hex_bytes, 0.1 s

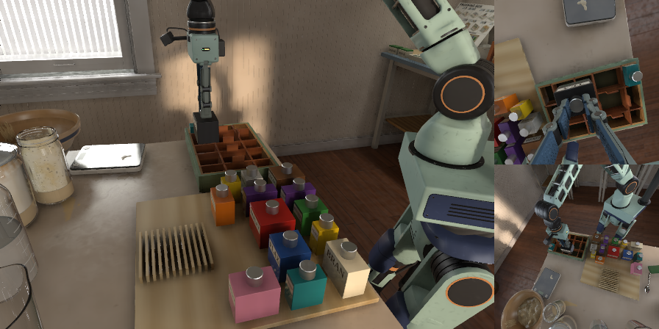R -102 302 831, 0 100 -1, -27 1 96, 25. Base. Camera 480, 1 49 87, 100 -2 0

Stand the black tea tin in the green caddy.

7F9932819800800800FE6800800800
